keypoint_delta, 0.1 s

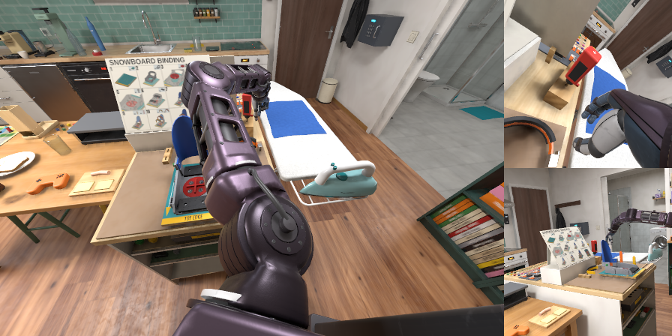R 22 375 675, -3 100 -7, 18 8 98, 30, tips 12 18 104, 20 61 105, 6 61 105, -8 34 55, -18 32 50. Base. Head -78 46. Camera 561, 0 72 69, 100 0 0

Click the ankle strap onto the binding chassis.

R500521499t500500500m500500500r500500500l500500500 B500500500
